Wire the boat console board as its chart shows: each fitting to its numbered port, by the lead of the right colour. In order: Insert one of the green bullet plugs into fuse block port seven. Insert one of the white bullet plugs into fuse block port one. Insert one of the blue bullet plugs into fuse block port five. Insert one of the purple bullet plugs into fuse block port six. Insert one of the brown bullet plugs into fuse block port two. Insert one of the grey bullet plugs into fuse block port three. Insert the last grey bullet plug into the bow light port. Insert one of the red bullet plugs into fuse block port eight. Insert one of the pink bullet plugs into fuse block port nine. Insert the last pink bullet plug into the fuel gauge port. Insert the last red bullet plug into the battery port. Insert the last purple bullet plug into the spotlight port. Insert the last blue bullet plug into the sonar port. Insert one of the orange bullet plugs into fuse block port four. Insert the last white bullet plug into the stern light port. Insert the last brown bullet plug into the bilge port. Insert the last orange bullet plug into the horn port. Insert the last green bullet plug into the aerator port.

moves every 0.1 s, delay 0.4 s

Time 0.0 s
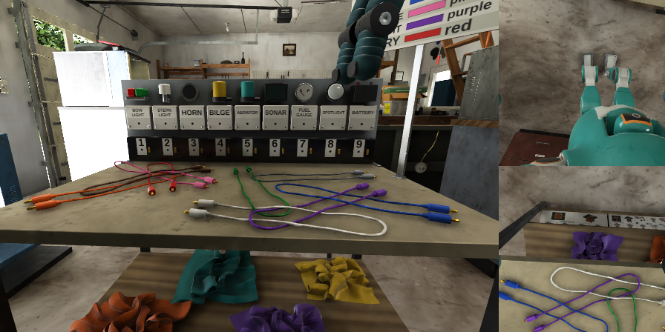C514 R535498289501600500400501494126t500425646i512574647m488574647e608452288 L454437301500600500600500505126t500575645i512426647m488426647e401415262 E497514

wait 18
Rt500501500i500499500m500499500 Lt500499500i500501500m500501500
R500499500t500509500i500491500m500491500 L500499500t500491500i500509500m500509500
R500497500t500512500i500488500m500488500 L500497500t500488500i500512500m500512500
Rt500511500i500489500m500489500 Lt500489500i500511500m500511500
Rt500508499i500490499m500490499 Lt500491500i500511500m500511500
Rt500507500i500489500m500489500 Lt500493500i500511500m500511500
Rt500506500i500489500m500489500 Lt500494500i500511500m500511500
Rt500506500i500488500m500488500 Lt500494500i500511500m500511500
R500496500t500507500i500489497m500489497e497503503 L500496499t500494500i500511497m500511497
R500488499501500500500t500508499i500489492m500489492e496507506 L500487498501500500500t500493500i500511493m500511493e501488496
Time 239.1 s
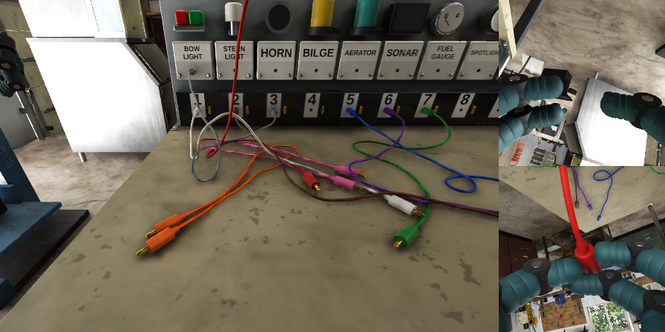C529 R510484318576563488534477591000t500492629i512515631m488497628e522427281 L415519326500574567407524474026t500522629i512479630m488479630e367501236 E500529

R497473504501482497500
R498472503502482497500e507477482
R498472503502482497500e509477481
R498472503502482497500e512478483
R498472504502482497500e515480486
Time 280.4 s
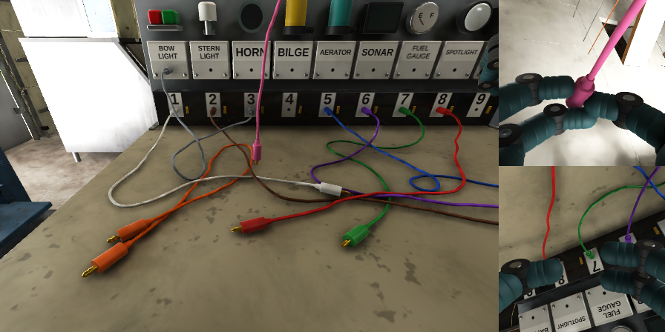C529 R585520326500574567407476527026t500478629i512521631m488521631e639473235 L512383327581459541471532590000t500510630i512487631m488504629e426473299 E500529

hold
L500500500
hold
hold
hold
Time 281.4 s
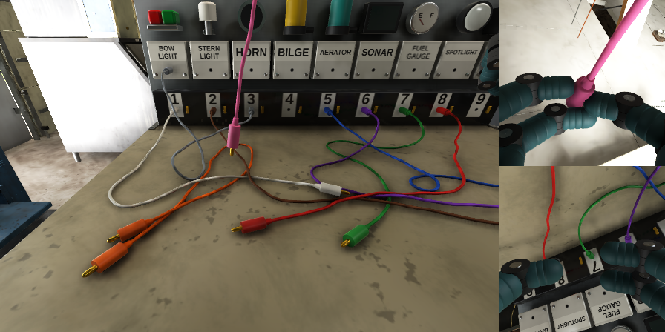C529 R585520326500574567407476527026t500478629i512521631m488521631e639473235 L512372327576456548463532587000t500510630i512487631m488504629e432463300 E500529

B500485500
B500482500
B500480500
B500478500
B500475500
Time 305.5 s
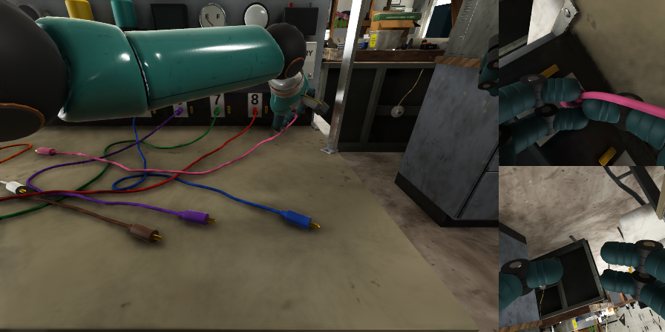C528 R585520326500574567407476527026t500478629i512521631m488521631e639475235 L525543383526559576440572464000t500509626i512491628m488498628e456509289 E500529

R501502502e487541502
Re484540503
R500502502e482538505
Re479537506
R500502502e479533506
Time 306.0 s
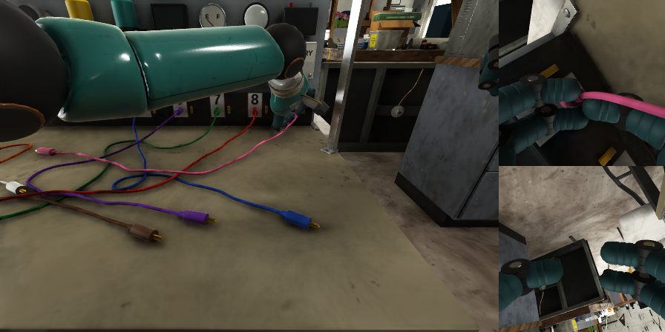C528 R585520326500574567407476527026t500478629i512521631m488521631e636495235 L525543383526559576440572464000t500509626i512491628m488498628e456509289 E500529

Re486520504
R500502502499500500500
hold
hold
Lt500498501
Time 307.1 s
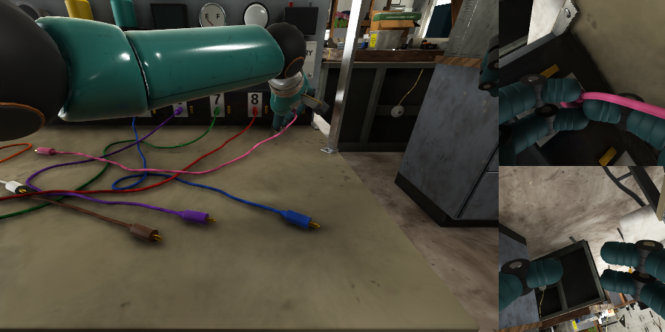C528 R585520326500574567407476527026t500478629i512521631m488521631e624517238 L525542384526559576440572464000t500510625i512491627m488498627e456509289 E500529

Lt500512505i500481508m500475508
Lt500507503i500480509m500474509
Lt500502501i500483508m500479507
Li500499502m500487505
Li500506500
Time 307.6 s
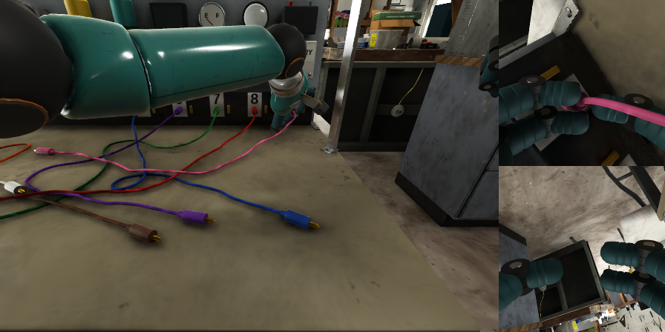C529 R585520326500574567407476527026t500478629i512521631m488521631e624517238 L526543384526559576440572464008t500518627i512490623m488495623e456508289 E500529

Li500507498
Lm500489504
L499497504i500502499m500489505
L495489502
L489480499m500490505
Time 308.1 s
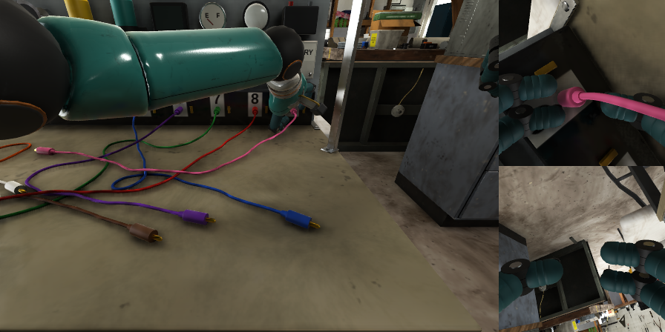C529 R585520326500574567407476527026t500478629i512521631m488521631e624517237 L525543385526558577440572465027t500522629i512476632m488481629e456508288 E500529

L480474492499498501500
L473473483498496502500
L468477472498492504500m500503499
L464484464497488506500m500508497
L461489462497485507500m500508496
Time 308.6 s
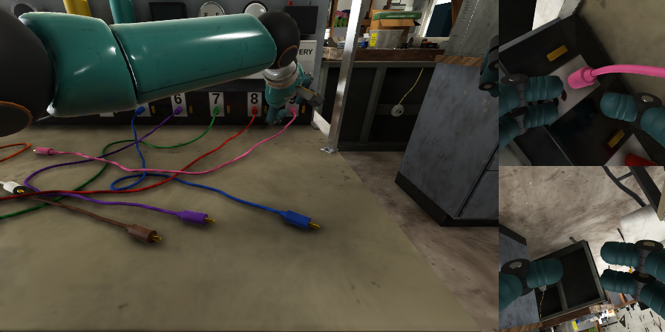C529 R585520326500574567407476527026t500478629i512521631m488521631e624517237 L522537384525558577440572465029t500522629i512479631m488474633e453508289 E500529

L459491464496483508500e483505496
L456493469495482508500m500503499e485501498
L452492475495482508500
L449491482495483507500
L447489489494483507500
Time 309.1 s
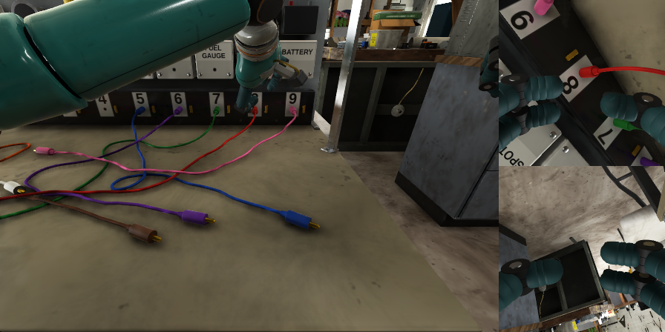C529 R585520326500574567407476527026t500478629i512521631m488521631e624517237 L505528369508562578442566453027t500522629i512479631m488477632e439513287 E500529

L446488493493482507500
L448488495494483506500e482483507
L453490496494485505500e467459514
L458491497494486505500e463443517
L457490497494486504500e467444512
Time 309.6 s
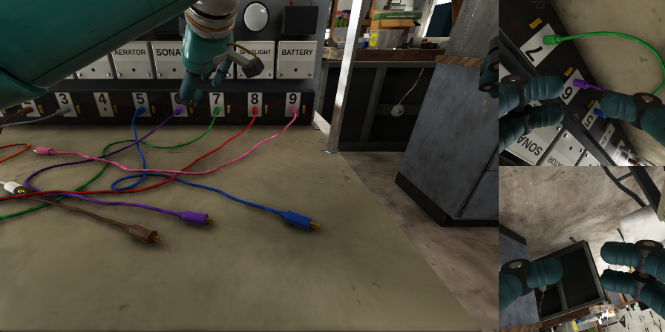C529 R585520326500574567407476527026t500478629i512521631m488521631e624517237 L476523356473569568454552429025t500522629i512479631m488480631e430513286 E500529

L452491496493485503500e471450505
L448488496492484503500e474454500
L446488496492483503500e478460497
L446490496492483503500e480466495
L446490497492483502500e482468494
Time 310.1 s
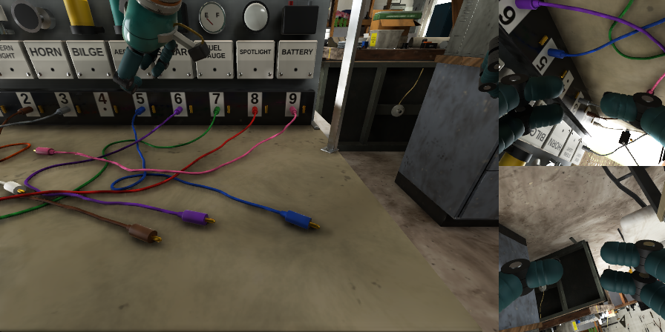C529 R585520326500574567407476527026t500478629i512521631m488521631e624517237 L450518354451571550471541413025t500522629i512479631m488480631e415492292 E500529

L446493497491484502500e486469494
L448501497492485501500e488474493
L454514497493487501500e493483495
L470534498496491501500e499502500
L486548499498495500500e502517502
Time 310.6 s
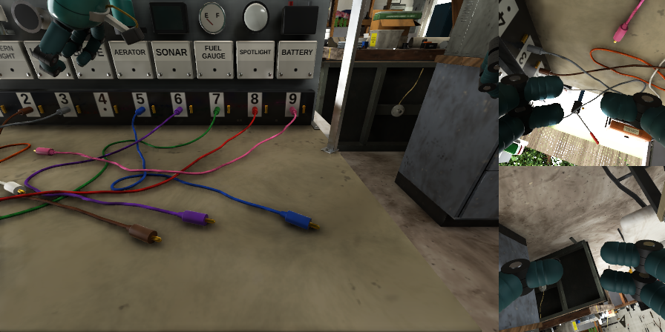C529 R585520326500574567407476527026t500478629i512521631m488521631e624517237 L421513351436574521498526403025t500522629i512479631m488480631e402471290 E500529

L496552500e504525503
L498544501e505522502
L500536500
L501525500
L500514499
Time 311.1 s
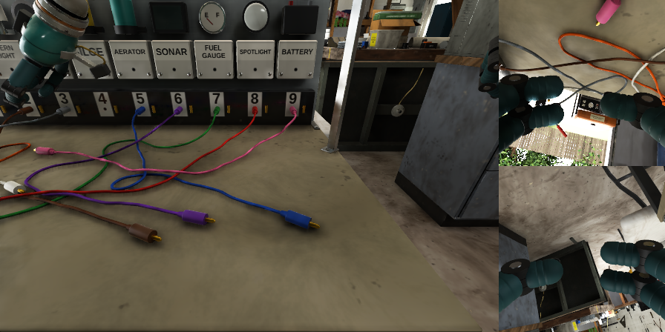C529 R585520326500574567407476527026t500478629i512521631m488521631e624517237 L404528349433574502516517403025t500522629i512479631m488480631e400467289 E500529

hold
hold
hold
L497510500500504500500
L494519500500508500500
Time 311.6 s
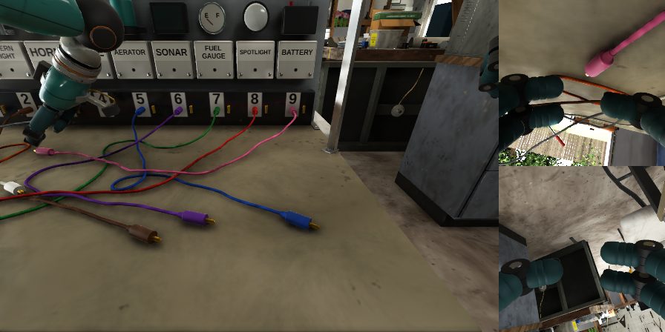C529 R585520326500574567407476527026t500478629i512521631m488521631e624517237 L404543349433574502515517403025t500522629i512479631m488480631e402476290 E500529

L493522499
L495517500500502500500
L498510500
hold
Lt500497500i500503501m500504500
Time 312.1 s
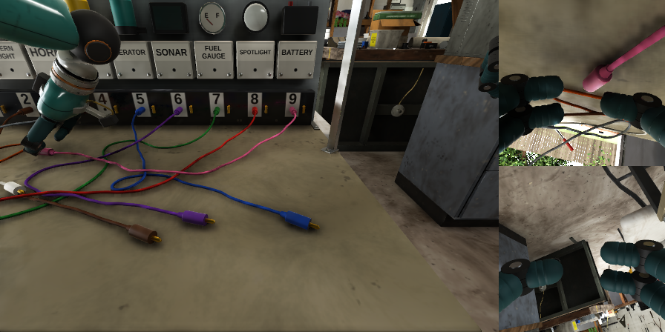C529 R585520326500574567407476527026t500478629i512521631m488521631e624517237 L402548349433574507508517402025t500522629i512479631m488480631e400478289 E500529

Lt500496500i500504501m500505500
Lt500496500m500505500
L500502499t500496500i500505500m500505500
Lt500497500i500505500m500505500
Lt500497500i500505500m500505500
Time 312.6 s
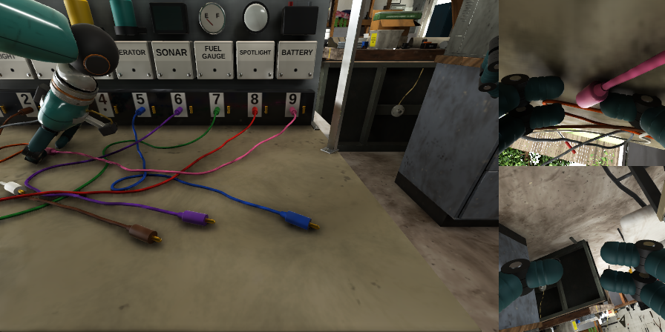C529 R585520326500574567407476527026t500478629i512521631m488521631e624517237 L401551349433574508508517402025t500522629i512480630m488480631e400480288 E500529

Lt500497500i500505500m500505500
Lt500497500i500505500m500505500
Lt500496500i500505500m500505500
Lt500496500i500505500m500505500
Lt500496500i500505500m500504500
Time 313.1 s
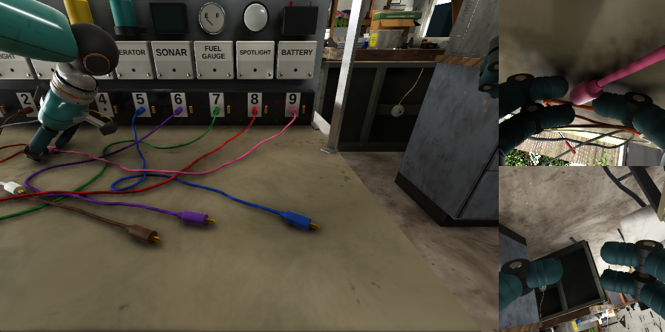C529 R585520326500574567407476527026t500478629i512521631m488521631e624517237 L401551350433574508508517402013t500516630i512483631m488488631e400480288 E500529

Lt500496500i500505500
Lt500498498i500503499m500502498
Lt500492494i500509496m500507495
Lt500486489i500514492m500511492
Lt500485488i500516491m500511492
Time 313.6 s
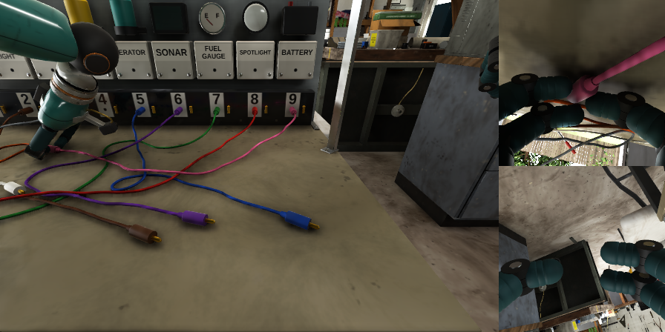C529 R585520326500574567407476527026t500478629i512521631m488521631e624517237 L401551350433574508508518402004t500511630i512485631m488495631e400480288 E500529

Lt500485489i500518491m500509495
hold
Li500519490m500508495
Lt500485490m500508494
hold
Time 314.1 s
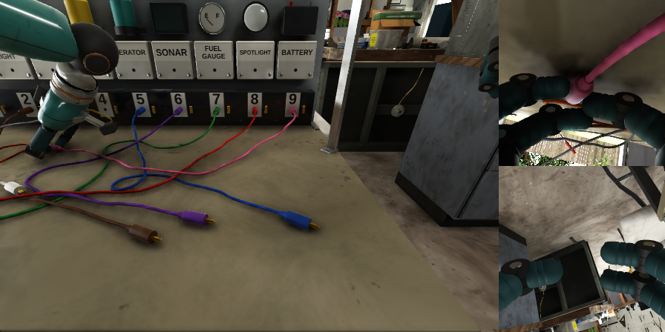C529 R585520326500574567407476527026t500478629i512521631m488521631e624517237 L401551350433574508508517402000t500509628i512484631m488501627e400480288 E500529

L500502499
hold
L499501500
L499501499
L499501495i500520489m500508494
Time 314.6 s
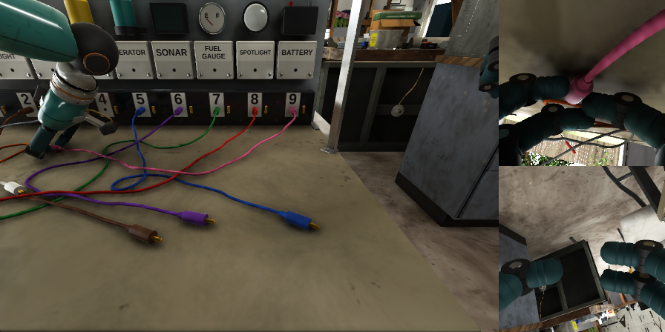C529 R585520326500574567407476527026t500478629i512521631m488521631e624517237 L401551349433574508508517402000t500509628i512484631m488502628e400480288 E500529

L499500489
L500497482
L500492477
L500485473t500488493i500518490m500506496e482485489
R500500500 L500480472t500491496i500516492m500503498
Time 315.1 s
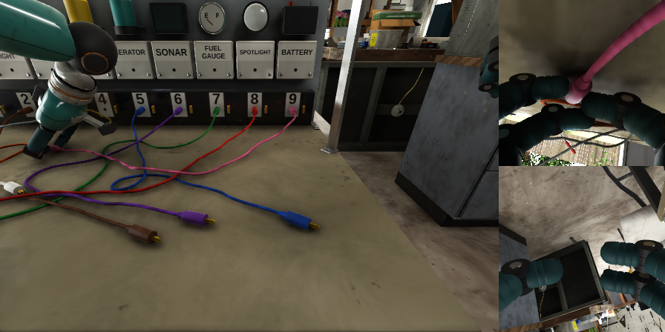C529 R585520326500574567407476527026t500478629i512521631m488521631e624517237 L401551348433574508508517402000t500508629i512484631m488502628e399480288 E500529

L500478477t500493497i500514493m500502499
L500480483t500491495i500515492m500503497
L500487491t500489493i500516491m500505496
Lt500492495i500514492m500503497
Lt500493496i500513493m500502498
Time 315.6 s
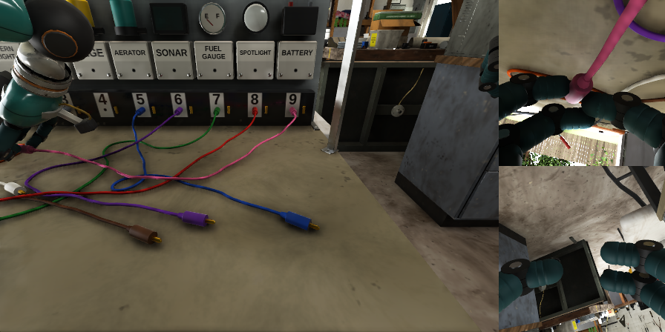C529 R585520326500574567407476527026t500478629i512521631m488521631e624517237 L401544335433574508507517402000t500509629i512484632m488502628e391474283 E500529

hold
L500498500
L500487500
L501474501
L504461502500502500500e498478498
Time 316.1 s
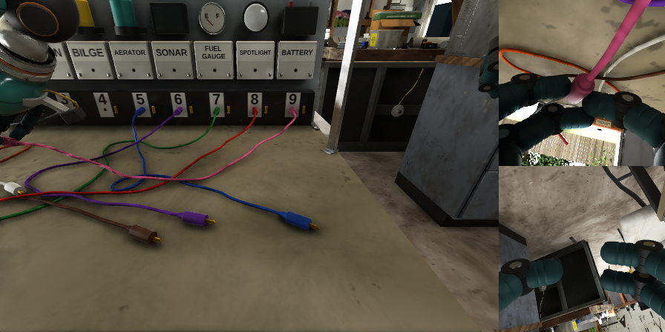C529 R585520326500574567407476527026t500478629i512521631m488521631e624517237 L401539332433574508508517402000t500509630i512485632m488502629e387471280 E500529

L510454504500504500500e502469500
L521462508500510500500e507474504
L531476512501516501500e510486507
L537488514501519501500e513494510
L539493515501519500500e515497511
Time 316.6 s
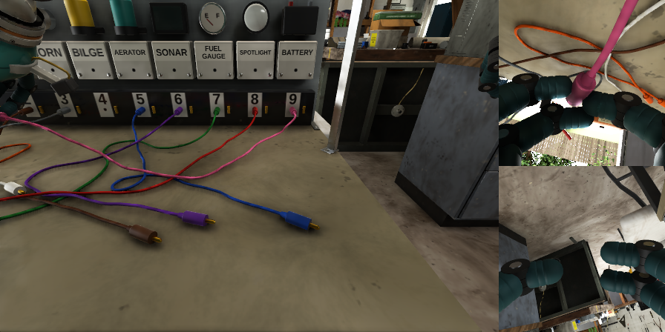C529 R585520326500574567407476527026t500478629i512521631m488521631e624517237 L402529332433574509506517402000t500509630i512486631m488502629e387466279 E500529

L539497514501519500500e515499511
L539497514502519500500e514500510
L539499515502519500500e515500510
L538498515502519500500
L538499515501519500500
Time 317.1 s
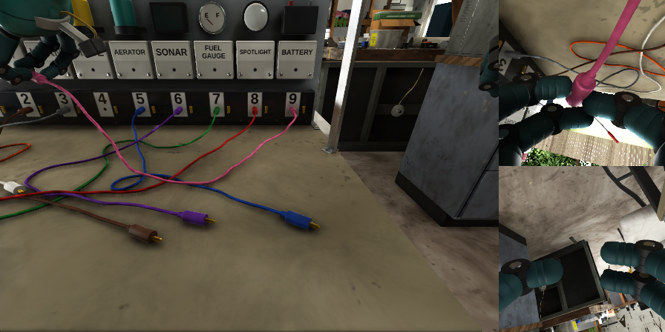C529 R585520326500574567407476527026t500478629i512521631m488521631e624517237 L420516339439573530475519405000t500509630i512486631m488502629e392458283 E500529

L539499515501519500500
L539498515501519499500
L538498515501520499500
L537498515502520499500
L537499515502519499500
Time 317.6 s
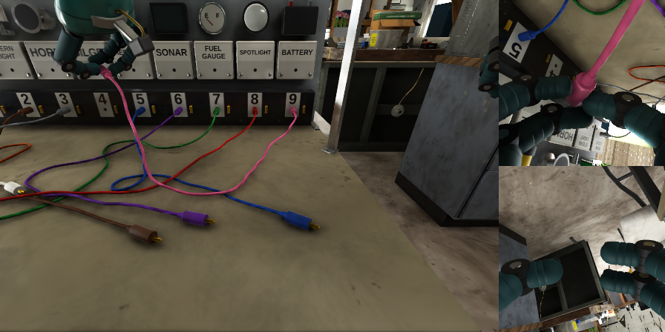C529 R585520326500574567407476527026t500478629i512521631m488521631e624517237 L441515348453572552444521420000t500509630i512486631m488502629e401458289 E500529

L537500517501519499500
L536501520501520499500
L532503525501519499500t500492495i500513492m500504497
L528505531501518499500t500490494i500515491m500505496
L519507537501514499500t500488492i500516490m500506495
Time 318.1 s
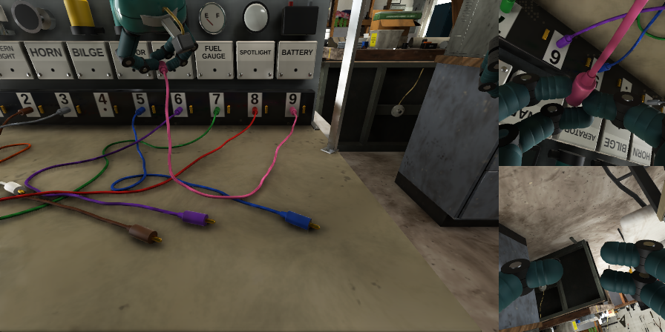C529 R585520326500574567407476527026t500478629i512521631m488521631e624517237 L463514357476571566419523446000t500509630i512486631m488502629e407459292 E500529

L510509539501508499500t500487491i500517489m500507494
L504509533501504499500t500485490i500518488m500509493e514507505
L501507523t500484488i500520487m500510492
L499503512t500484489
Lt500485490i500519488m500508493
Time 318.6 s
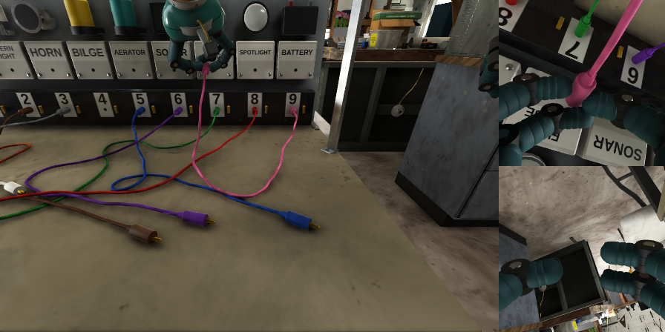C529 R585520326500574567407476527026t500478629i512521631m488521631e624517237 L478517373498570571407525472000t500509630i512486631m488502629e414463295 E500529

Lt500489493i500516490m500505495
Lt500490494i500515491m500504496
L500499499t500493497i500513493m500502498
L501496492
L504494483
L513498475t500492495i500513492m500503497
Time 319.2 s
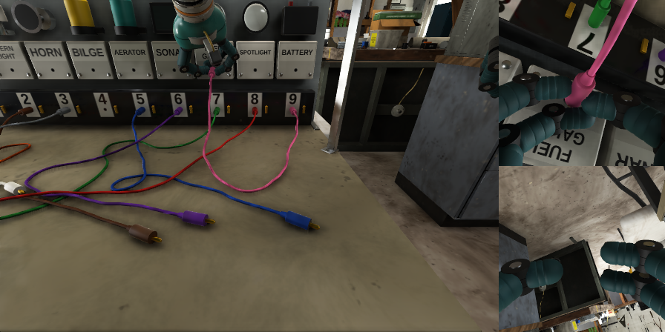C529 R585520326500574567407476527026t500478629i512521631m488521631e624517237 L478519382500570572407526475000t500509630i512486631m488503629e419465297 E500529

L523505470499500501500t500490494i500515491m500505496
L531513467498500502500t500489493i500516490m500506495
L535518467498500503500e525505506
L536521468498500503500e529507506
L537520469498500502500e532509506
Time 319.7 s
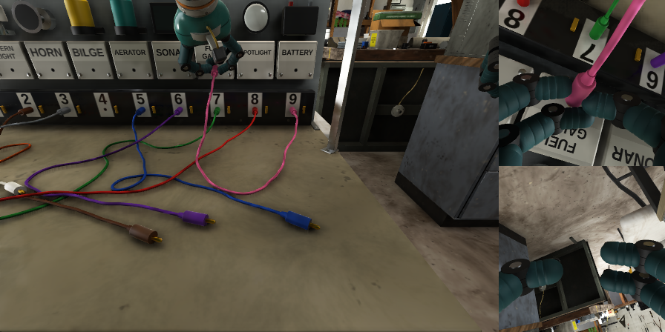C529 R585520326500574567407476527026t500478629i512521631m488521631e624517237 L482518373500570572407526475000t500509630i512486631m488502629e417464297 E500529

L537522468497500502500
L537522469498500503500
L535524473498500503500
L532529477
L523532486499500501500
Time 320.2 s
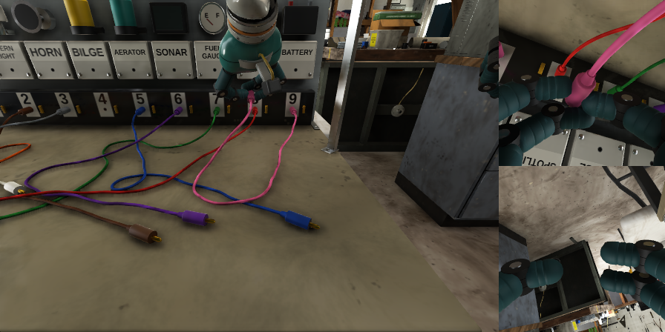C529 R585520326500574567407476527026t500478629i512521631m488521631e624516237 L501528356497572569406521474000t500509630i512486631m488502629e430468300 E500529

L514532496e520518496
L506526503
L502518505t500491495i500513493m500504497
L500509504t500497499i500505498m500502499
Lt500501500i500499500m500499500
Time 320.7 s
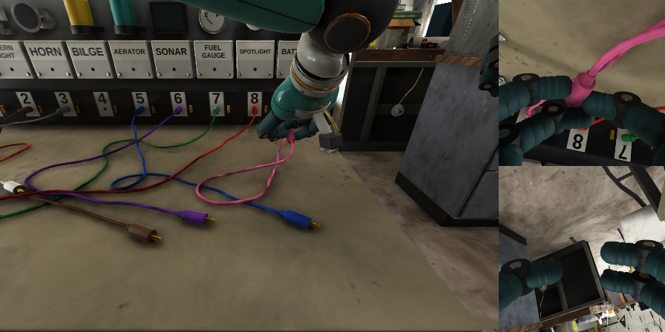C529 R585520326500574567407476527026t500478629i512521631m488521631e624516237 L517543344494574567405516473000t500509630i512486631m488502629e448478299 E500529

Lt500502500i500498500m500498500
Lt500504500i500496500m500496500
Lt500505500i500495500m500495500
Lt500511500i500489500m500483501
Lt500509499i500491499m500482501
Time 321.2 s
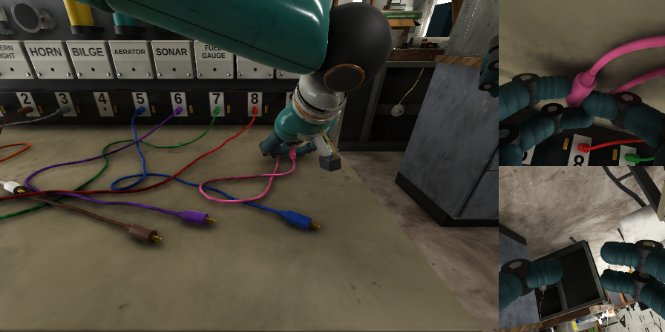C529 R585520326500574567407476527026t500478629i512521631m488521631e624517237 L518550346494574567405516473000t500510630i512485632m488501629e451482298 E500529

Lm500484501
Li500499499
Li500503500
Li500505500
hold
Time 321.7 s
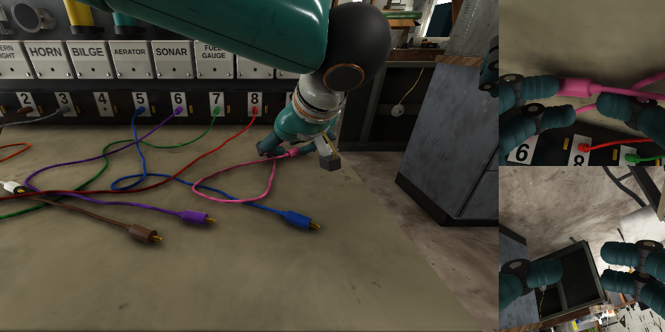C529 R585520326500574567407476527026t500478629i512521631m488521631e624517237 L518550346494574567405516473023t500520630i512475631m488486630e451482298 E500529

Li500503500
L500499500
L500494499
L500487497
L500484491
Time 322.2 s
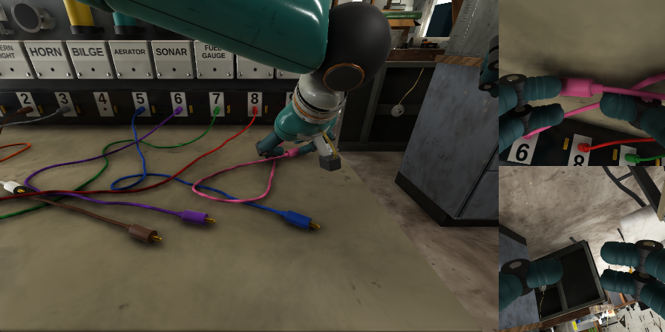C529 R585520326500574567407476527026t500478629i512521631m488521631e624517237 L518550346494574567405516473026t500521629i512478631m488480630e451482298 E500529

L501485485
L501491489
hold
hold
hold
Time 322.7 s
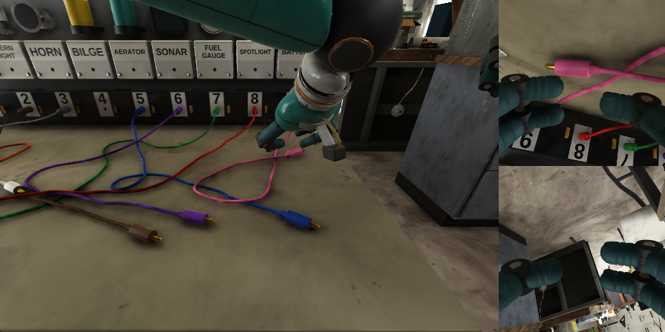C529 R585520326500574567407476527026t500478629i512521631m488521631e624517237 L518544343494574567405516474025t500521629i512479631m488480630e450480299 E500529

L500500500500507500500
L499500501500514500500
L498501503500517500500
L499501503500518500500e478491501
L499500502500518500500
L499499502500518500500
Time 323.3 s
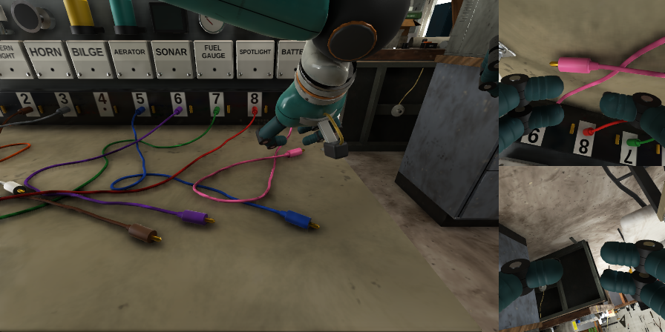C529 R585520326500574567407476527026t500478629i512521631m488521631e624517237 L518543341499574567403516480025t500521629i512479631m488480630e448478299 E500529

L498501502499518500500
L499500503500518500500
L499500503500518500500
L499500502500518500500
L499500503499517500500
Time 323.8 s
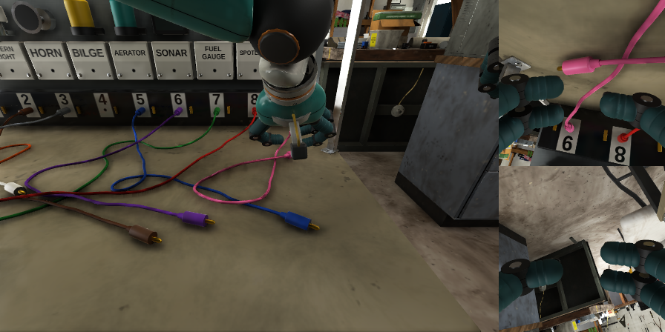C529 R585520326500574567407476527026t500478629i512521631m488521631e624517237 L518543342521574564402516513025t500521629i512479631m488480630e437475300 E500529

L499500503499517500500
L499500503500518500500
L498500503500518500500
L499499503500518500500e499481500
L500499504500516500500
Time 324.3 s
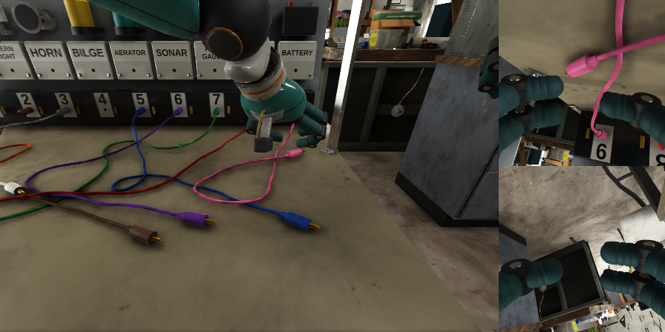C529 R585520326500574567407476527026t500478629i512521631m488521631e624517237 L518543344540574553412516544025t500521629i512479631m488480630e428472299 E500529

L500499503500510499500
hold
hold
hold
L504510502500500501500
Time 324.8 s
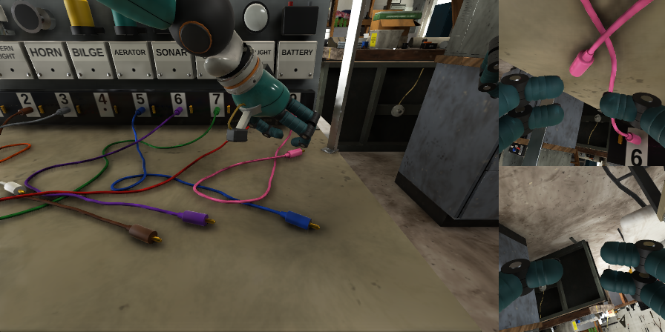C529 R585520326500574567407476527026t500478629i512521631m488521631e624517237 L518543345555574539430516569025t500521629i512479631m488480630e425464299 E500529

L508519503500501501500
L507521502
L504517502
L501510501
hold
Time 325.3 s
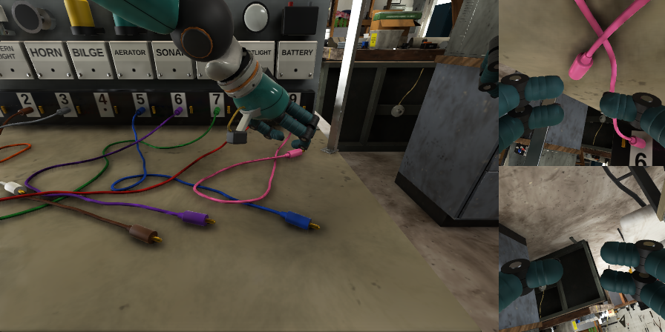C529 R585520326500574567407476527026t500478629i512521631m488521631e624517237 L519546345555574538431516570025t500521629i512479631m488480630e426464299 E500529

hold
Lt500497501i500504500m500504500
Lt500496501i500505500m500505500
hold
Lt500497500i500505500m500505500
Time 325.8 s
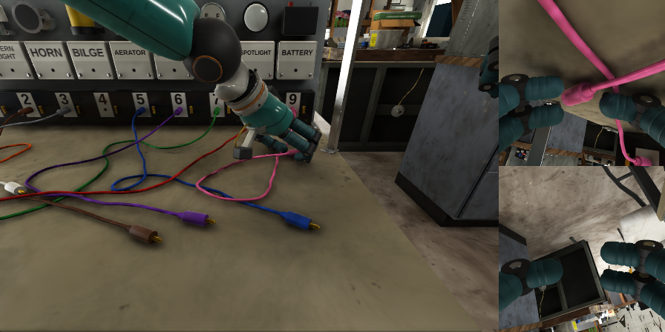C529 R585520326500574567407476527026t500478629i512521631m488521631e624517237 L521551346556574538431516571025t500521629i512479630m488480630e430469299 E500529

Lt500497500i500505500m500505500
Lt500497500m500505500
Lt500496500i500505500m500505500
L499503500m500505500
Lt500496499i500504500m500505500
Lt500496499i500504500m500505500
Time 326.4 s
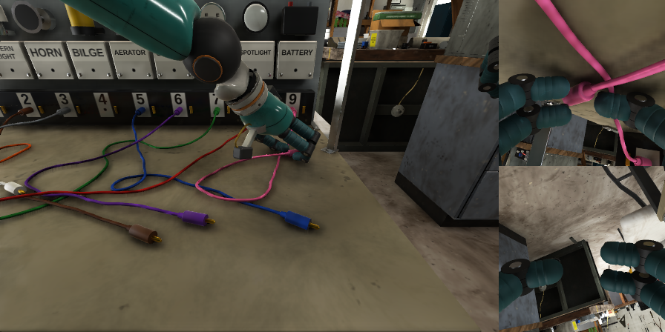C529 R585520326500574567407476527026t500478629i512521631m488521631e624517237 L521551346556574537431516571015t500517630i512484630m488486630e430469299 E500529

Lt500501500i500500501m500505500
Lm500505500
Lm500505500
Lt500496498i500502499m500502498
Lt500489494i500508496m500506495
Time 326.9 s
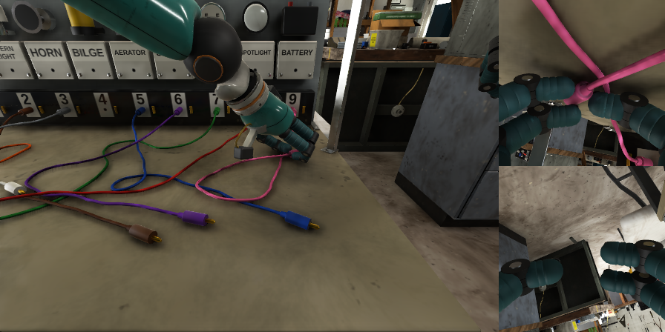C529 R585520326500574567407476527026t500478629i512521631m488521631e624517237 L521551346556574537431516571006t500513629i512487630m488493630e430469299 E500529

Lt500483489i500513493m500510492
Lt500483489i500515493m500510493
Li500516492m500508495
Li500516492m500508495
L499502500t500488492i500512494m500509496
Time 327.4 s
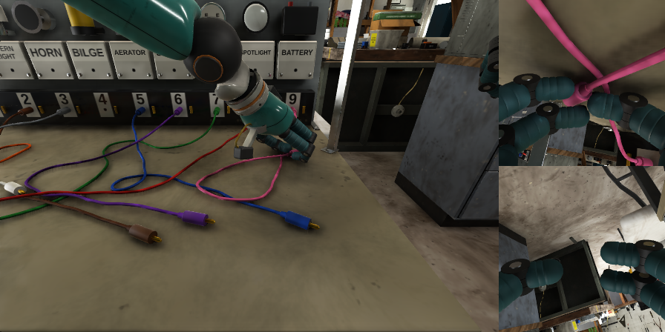C529 R585520326500574567407476527026t500478629i512521631m488521631e624517237 L521551346556574537431516571003t500513629i512487630m488499630e430469299 E500529

L499501500i500511495
Lt500488492
Lt500487492m500510495
L499501500t500487491i500511494
L499500500
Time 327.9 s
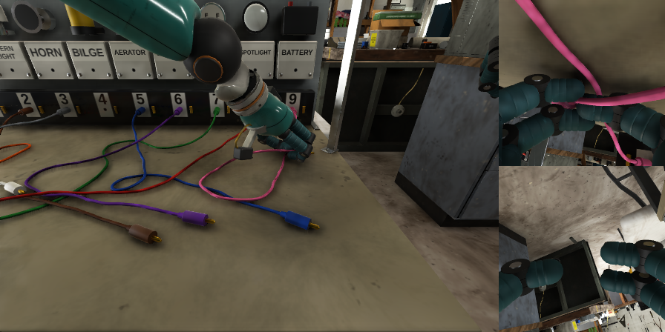C529 R585520326500574567407476527026t500478629i512521631m488521631e624517237 L521551346556574537431516571000t500505626i512494627m488502626e430469299 E500529

L500498500i500512493m500511494
L500494500t500488492i500511494m500509495
L500486500t500491494i500508496m500507497
L500479500
L500476500
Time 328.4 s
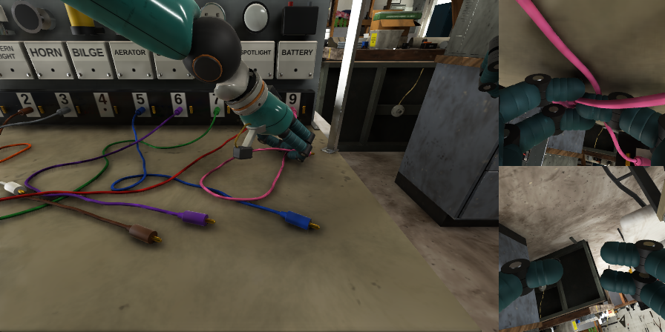C529 R585520326500574567407476527026t500478629i512521631m488521631e624517237 L521551346556574537431516571000t500505627i512494629m488503627e429469299 E500529

L500478500
L500486500
L500495500
hold
hold
